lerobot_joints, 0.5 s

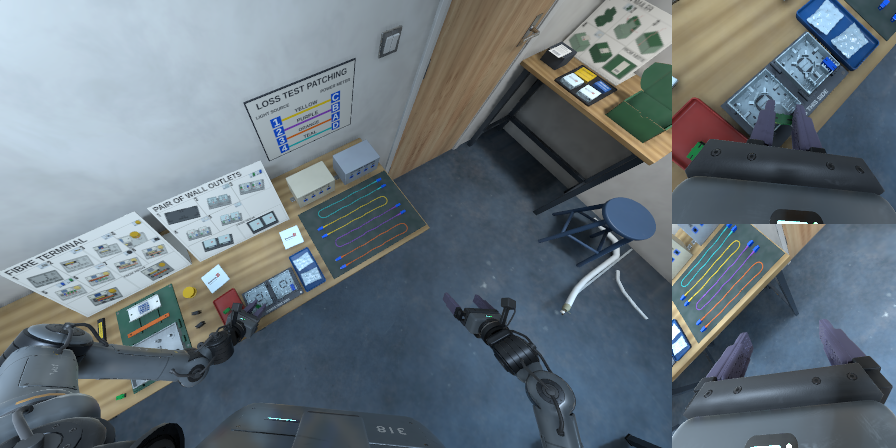R joints -48 24 24 118 -34 -23 -137, 291 -392 220, 63 12 -77, 3 -99 -14, 94. L joints 22 56 -119 94 46 -24 -117, 222 296 67, 59 -20 -79, -33 -94 -1, 26. Torso joints 687. Base. Camera 216 4 994, 36 3 -93, 8 -100 0
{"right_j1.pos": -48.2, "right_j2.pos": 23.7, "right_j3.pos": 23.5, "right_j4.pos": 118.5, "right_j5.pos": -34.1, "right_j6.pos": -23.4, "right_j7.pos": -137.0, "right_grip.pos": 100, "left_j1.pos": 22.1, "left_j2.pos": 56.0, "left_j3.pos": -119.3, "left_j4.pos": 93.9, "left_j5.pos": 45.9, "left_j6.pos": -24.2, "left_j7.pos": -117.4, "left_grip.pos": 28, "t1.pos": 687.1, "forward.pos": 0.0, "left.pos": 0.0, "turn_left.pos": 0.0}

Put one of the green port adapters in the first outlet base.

{"right_j1.pos": -48.3, "right_j2.pos": 23.7, "right_j3.pos": 23.5, "right_j4.pos": 118.5, "right_j5.pos": -34.1, "right_j6.pos": -23.5, "right_j7.pos": -137.0, "right_grip.pos": 100, "left_j1.pos": 39.0, "left_j2.pos": 52.9, "left_j3.pos": -122.0, "left_j4.pos": 91.4, "left_j5.pos": 16.4, "left_j6.pos": -10.9, "left_j7.pos": -127.9, "left_grip.pos": 15, "t1.pos": 687.1, "forward.pos": 0.0, "left.pos": 0.0, "turn_left.pos": 0.0}
